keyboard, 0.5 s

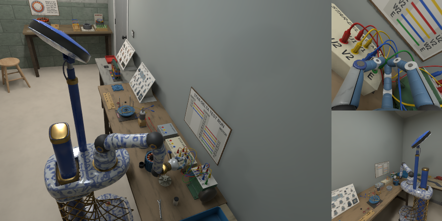R 277 1196 1052, 80 13 58, 60 -23 -77, 4, tips 0 -13 145, 6 7 143, -6 7 143. Base. Camera 1302, 7 59 80, 99 -11 0

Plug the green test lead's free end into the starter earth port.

> a1 f4 w1 x4 thumb 0 2 -1 index -1 -1 -1 middle 2 -1 -1
